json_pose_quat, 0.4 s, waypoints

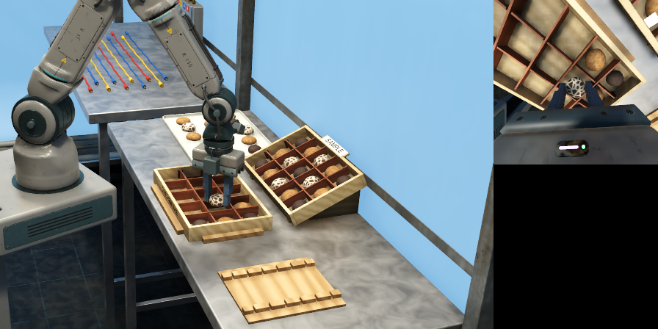R 328 -304 907, 1 -1 -100, 42 -91 1, 37. Base. Camera -678 -1529 1706, 61 68 -41, 76 -65 4
{"arm": {"position": [0.328, -0.304, 0.907], "rotation": [0.003, 0.977, 0.215, 0.003], "gripper": 0.037}, "base": [0.000, 0.000, 0.000]}

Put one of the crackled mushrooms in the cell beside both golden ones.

{"arm": {"position": [0.328, -0.304, 0.896], "gripper": 0.035}}
